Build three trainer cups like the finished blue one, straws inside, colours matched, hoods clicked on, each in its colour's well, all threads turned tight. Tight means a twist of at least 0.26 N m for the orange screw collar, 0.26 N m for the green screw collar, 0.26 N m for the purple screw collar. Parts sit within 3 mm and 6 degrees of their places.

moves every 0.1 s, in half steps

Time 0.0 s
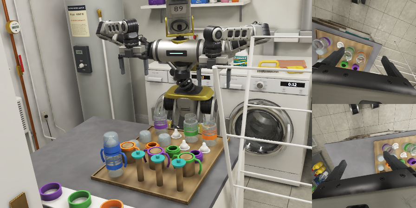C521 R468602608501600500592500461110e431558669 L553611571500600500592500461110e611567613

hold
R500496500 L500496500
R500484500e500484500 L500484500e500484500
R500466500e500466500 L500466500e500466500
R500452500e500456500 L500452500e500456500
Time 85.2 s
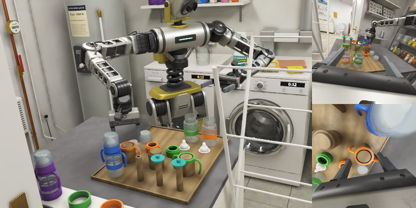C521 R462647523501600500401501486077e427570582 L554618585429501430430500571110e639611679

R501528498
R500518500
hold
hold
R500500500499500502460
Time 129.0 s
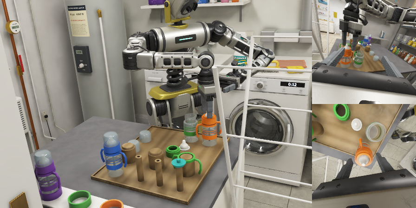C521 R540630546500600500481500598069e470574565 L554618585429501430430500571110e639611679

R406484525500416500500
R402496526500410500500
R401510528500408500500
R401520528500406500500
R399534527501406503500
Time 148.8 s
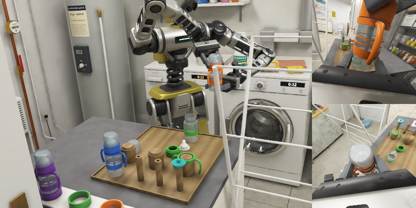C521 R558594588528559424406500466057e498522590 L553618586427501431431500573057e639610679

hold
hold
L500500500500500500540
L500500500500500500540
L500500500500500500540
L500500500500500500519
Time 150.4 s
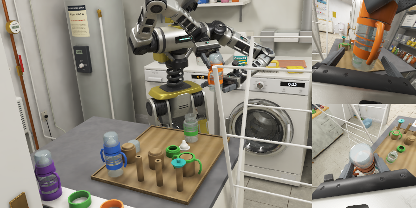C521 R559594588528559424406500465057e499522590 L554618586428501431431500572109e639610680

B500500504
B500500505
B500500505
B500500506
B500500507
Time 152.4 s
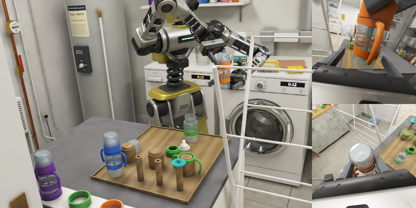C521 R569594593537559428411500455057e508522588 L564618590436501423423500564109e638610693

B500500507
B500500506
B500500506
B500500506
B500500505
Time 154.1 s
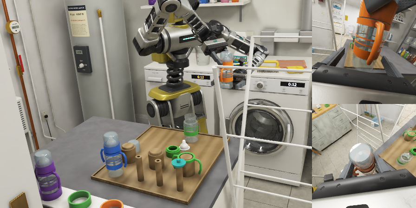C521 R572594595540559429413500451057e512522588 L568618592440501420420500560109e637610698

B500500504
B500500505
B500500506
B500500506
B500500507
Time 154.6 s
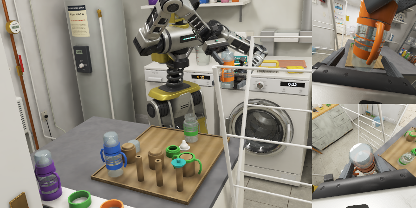C521 R574594596541559430414500450057e514522587 L569618593441501419419500559109e636610701

B500500507
B500500508
B500500508
B500500509
B500500509
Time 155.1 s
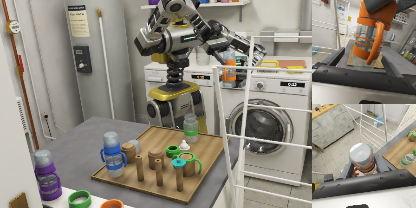C521 R576594598543559431415500447057e517522587 L572618595444501417417500556109e636610704

B500500509
B500500508
B500500508
B500500509
B500500509
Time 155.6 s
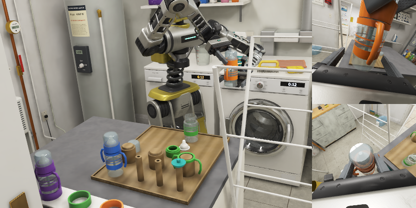C521 R578594600545559433417500444057e520522587 L574618597446501416416500554109e634610708

B500500509
B500500508
B500500508
B500500508
B500500508
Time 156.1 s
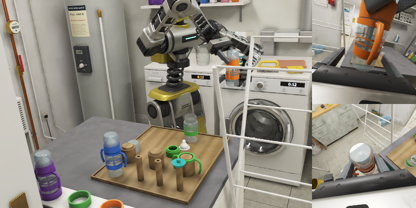C521 R581594602547559434419500442057e522522587 L576618598449501414414500551109e633610712

B500500507
B500500506
B500500506
B500500505
B500500505
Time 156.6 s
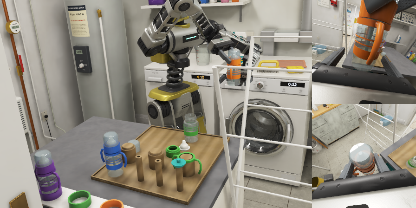C521 R582594603549559435420500440057e524522587 L578618600451501413413500549109e632610714

B500500504
B500500503
B500500502
B500500502
hold
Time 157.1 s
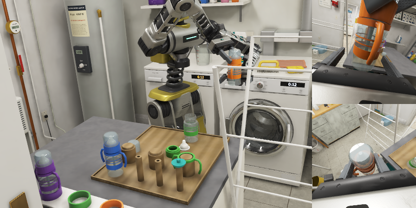C521 R583594604550559436421500439057e525522587 L579618600452501412412500548109e632610715

hold
hold
B500500501
B500500502
B500500503
B500500504
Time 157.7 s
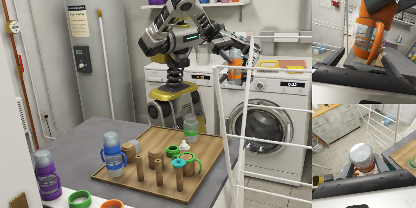C521 R584594604550559436421500438057e526522587 L580618601453501412412500547109e632610716

B500500505
B500500505
B500500505
B500500506
B500500507
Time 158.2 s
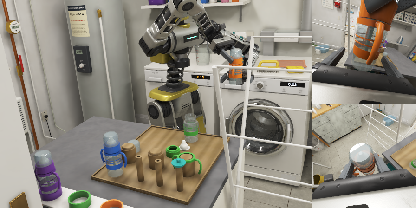C521 R585594606551559437423500437057e528522588 L581618602455501411411500545109e631610718

B500500507
B500500508
B500500508
B500500508
B500500508
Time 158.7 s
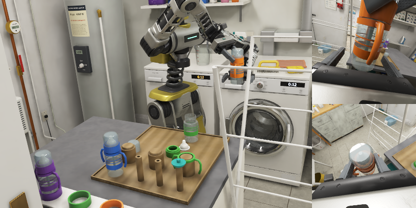C521 R587594608553559439425500434057e530522588 L583618604457501410410500543109e630610722

B500500509
B500500509
B500500509
B500500509
B500500509
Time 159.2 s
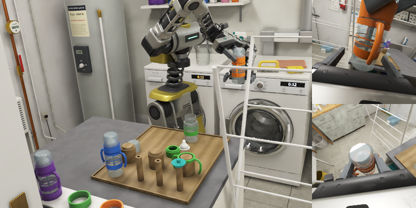C521 R589594610555559441427500432057e533522588 L586618606460501408408500540109e628610725

B500500509
B500500508
B500500508
B500500508
B500500507
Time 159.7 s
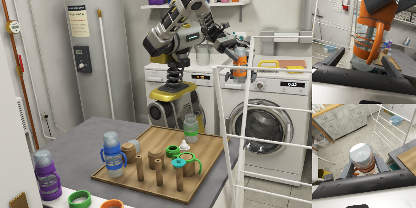C521 R591594612557559443429500430057e536522589 L588618608463501407407500537109e626610729

B500500507
B500500506
B500500506
B500500505
B500500505
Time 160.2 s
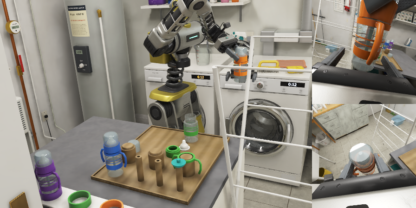C521 R593594614558559444431500428057e538522589 L589618610465501406406500535109e625610731

B500500504
B500500503
B500500502
hold
B500500501
hold
B500500502
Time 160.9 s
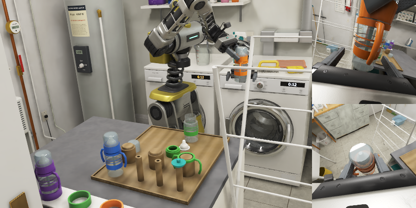C521 R593594615559559444431500427057e539522589 L590618611466501406406500534109e624610732

B500500503
B500500505
B500500506
B500500507
B500500508
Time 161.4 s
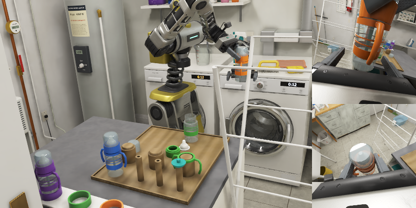C521 R594594616560559445433500426057e540522590 L591618612468501405405500532109e623610734

B500500508
B500500508
B500500507
B500500507
B500500506
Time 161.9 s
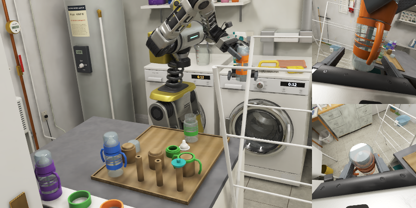C521 R596594618562559447435500424057e543522590 L593618614471501404404500529109e622610737

B500500504
B500500502
hold
hold
R500482500
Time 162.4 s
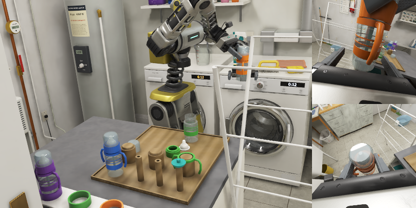C521 R596594619562559448435500424057e543522591 L593618615471501404404500529109e621610738

R500460500
R500440500
R500426500
R500422500
R500426500
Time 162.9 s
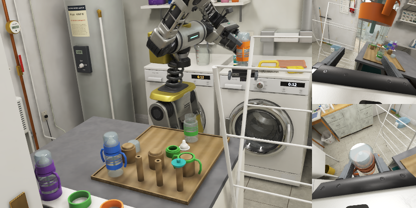C521 R596576619562559448435500424057e535517587 L593618615471501404404500529109e621610738

R500442500e469482499
R500458500
R500478500
hold
hold
hold
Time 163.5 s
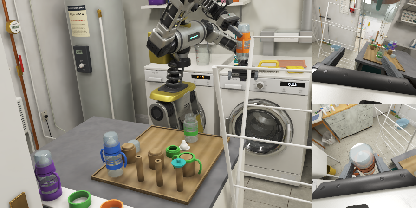C521 R597569619562558448435500424057e530515587 L593618615471501404404500529109e621610738

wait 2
R500498500500498500500
R500496500500494500500e505514483
R499494497501492503500e509526469
R500492492501492503500e507532463
R500490485502492501500e505538456
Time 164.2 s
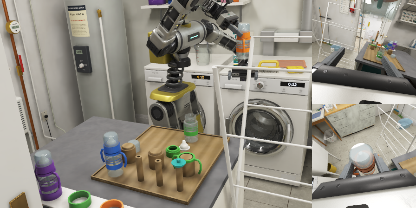C521 R597567618564560451439500420057e531519581 L593618614471501404404500529109e621610738

R499488477502492501500e503546449
R497488461501494503500e497556441
R494488446501496503500e493568435
R491490428501500503500e483576432
R485496412501504503500e475584433
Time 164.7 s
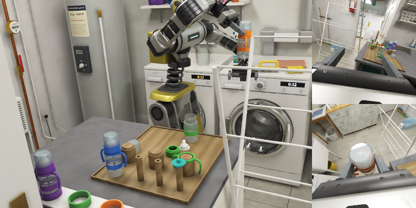C521 R595564606565562456443500418057e530535565 L593618615471501404404500529109e621610738

R477504399501510503500e465590437
R468510387503516503500e453592442
R458518380503520503500e442592451
R447524379501522503500e433588460
R438528382501524503500e426586469
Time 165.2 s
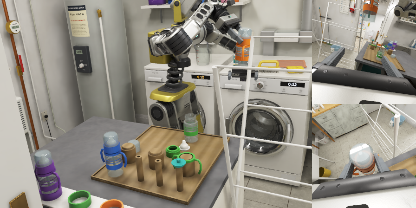C521 R586568575556565449432501427057e516560550 L593618615471501404404500529109e621610738

R430530388503526503500e419574479
R423530397503526503500e416562489
R420526408501526503500e415552497 Le500502500
R418520420501524503500e415542503
R423516432501522503500e420526509
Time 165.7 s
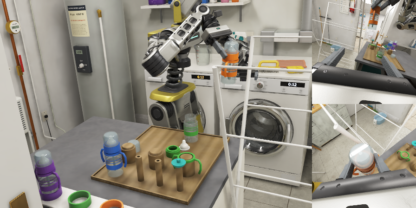C521 R565575548542567439417500444057e492577547 L593618615471501404404500529109e621610738

R427512444502520501500e427518513
R433508452502516501500e430510516
R441502461502514501500e438500516
R449500469501512503500e449494516
R458498479502510501500e455488515
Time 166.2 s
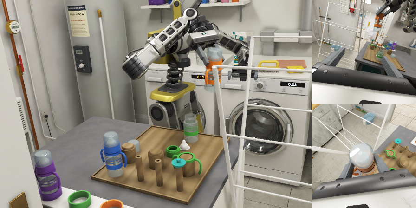C521 R548577536531569434410500457057e474578551 L593618615471501404404500529109e621610738

R467498484502508501500e462486513
R474498488e473488513
R483498493500504500500e481492509
R490498497
R498498499
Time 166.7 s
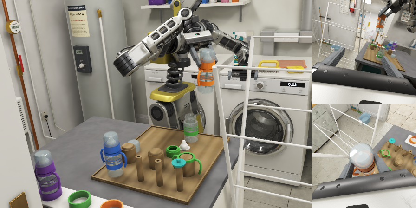C521 R542577533528569434408500461057e467576554 L593618615471501404404500529109e621610738

hold
hold
hold
R483500482500502500500
R464500462498506499500
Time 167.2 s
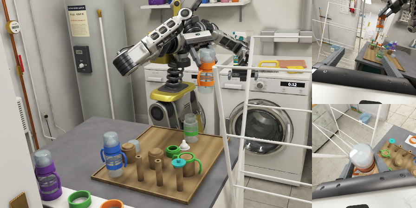C521 R541577532527569433408500462057e464574555 L594618614471501404404500529109e621610738

R441498440496510499500e408416566
R427498425496514499500e413414578
R414506413496516499500e428432578
R407518408496518499500
R407534408496518499500
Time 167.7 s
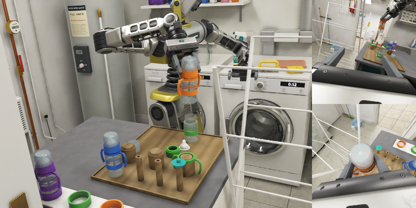C521 R522579511519567428403500474057e444556573 L593618615471501404404500529109e621610738

R413550410496516499500
R416560413496516499500
R415564415496516501500
R417566418496516501500
R417566418496516501500
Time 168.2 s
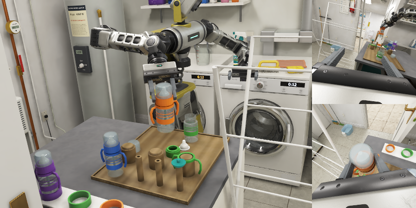C521 R499594488509564424401500489057e441554578 L593618615471501404404500529109e621610738

R417566416496516501500
R417568416496516501500
R419568416496516501500
R419566418496516501500
R419566418496516501500
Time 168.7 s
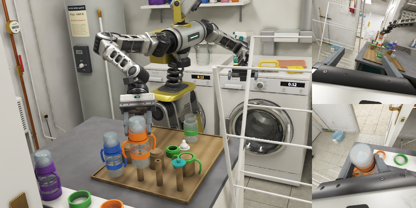C521 R477612465497562421400500503057e446560570 L593618615471501404404500529109e621610738

R420566419496516501500
R427562425496514501500
R435554434497512501500
R449540449497510501500
R467528465497508501500
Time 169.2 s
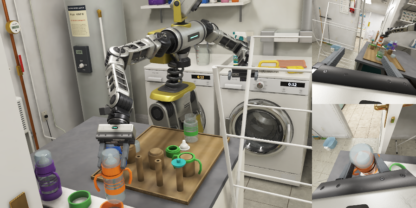C521 R458626446488559420401500515057e458573559 L593618614471501404404500529109e621610738

R483514482
hold
R500500500
hold
hold
hold
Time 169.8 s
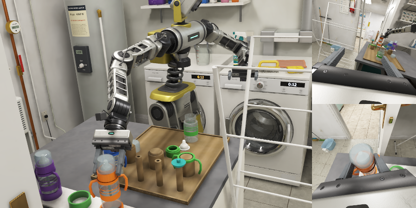C521 R456628444486559420401500517057e461576557 L593618614471501404404500529109e621610738

hold
R500502500
R499506502
R497510503
R497510501
R497508501501502498500
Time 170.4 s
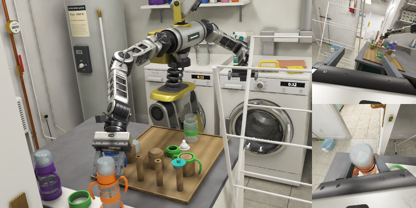C521 R456631444486559420401500517057e461577557 L593618614471501404404500529109e621610738

R500510500
R500510500500500500500
R500510500
R500512500
R502516501
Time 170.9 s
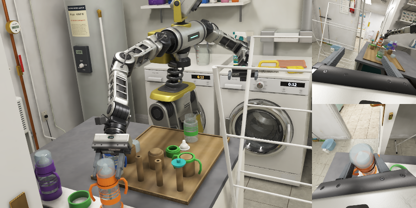C521 R455632444486558420402501518057e462578557 L593618615471501404404500529109e621610738

R503500499
R503500499
hold
hold
hold
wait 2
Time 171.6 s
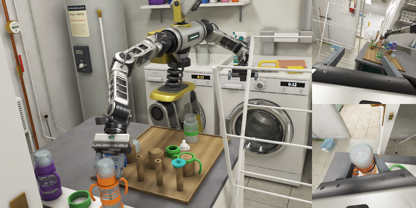C521 R456632444486559420402500517057e462578557 L593618615471501404404500529109e621610738

R501498503
R499496502
hold
R497498501
R497502501
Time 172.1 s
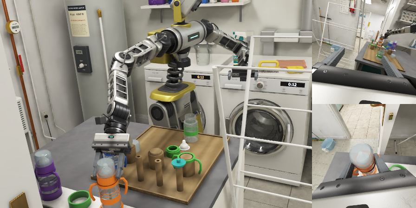C521 R455632444486559420402500517057e462577557 L593618614471501404404500529109e621610738

R499506502
R500508500
R500514500
R500518500
R501502498
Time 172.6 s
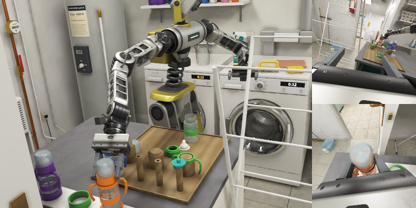C521 R455632444486558420402501517057e462578557 L594618615471501404404500529109e621610738

hold
hold
hold
hold
hold
R499500502
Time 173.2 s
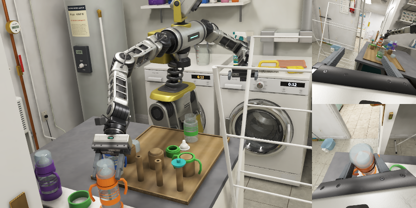C521 R455632444486559420402500517057e462578557 L593618614471501404404500529109e621610738

R501502503
R501504503
R500508500
R500508500
R499506502
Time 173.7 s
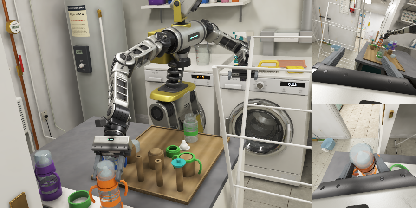C521 R455634444486559420402500517057e463578556 L593618614471501404404500529109e621610738

R499506502
R499508502
R500508500
R500506500
R499504502
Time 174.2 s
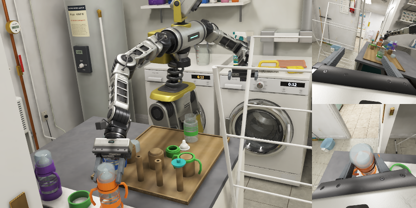C521 R455636444486559420402500517057e463580556 L593618614471501404404500529109e621610738

R501506503
R501508503
R500508500
R500508500
R500510500
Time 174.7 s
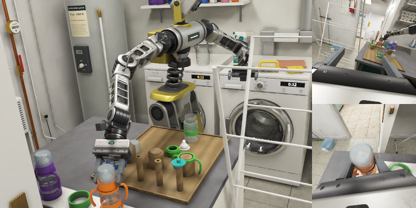C521 R455637444486558420402501517057e464580556 L593618615471501404404500529109e621610738

hold
hold
R502508501
hold
R503510499
R501510498
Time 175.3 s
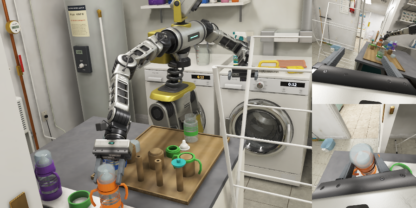C521 R455637444486558420402500517057e464580556 L593618615471501404404500529109e621610738

R499508497
hold
R500510500
R499508502
R497508501
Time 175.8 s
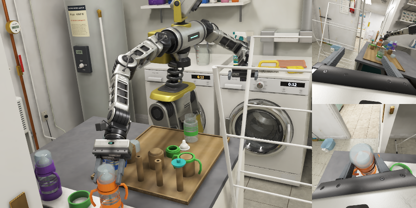C521 R455637444486558420402501517057e464580556 L593618615471501404404500529109e621610738

R499508502
R501510503
R503508503
hold
R504510501
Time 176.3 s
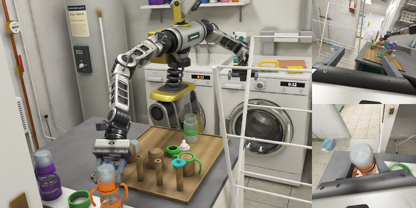C521 R455637444486558420402501517057e463580556 L593618615471501404404500529109e621610738

hold
R506510500
R505510497
hold
R503510497
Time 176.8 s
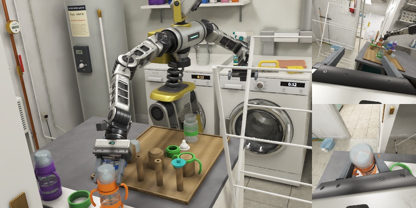C521 R455637444486558420402500518057e464580556 L593618615471501404404500529109e621610738

R504510495
R503508497
R501508496
R499510496
R499508497
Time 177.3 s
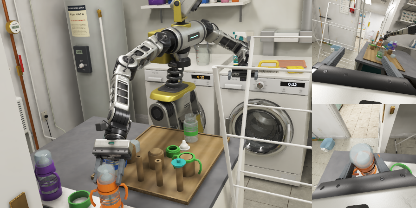C521 R455637444486559420402500518057e465581556 L593618615471501404404500529109e621610738

R498508499
R497508501
R497508503
hold
R497508503
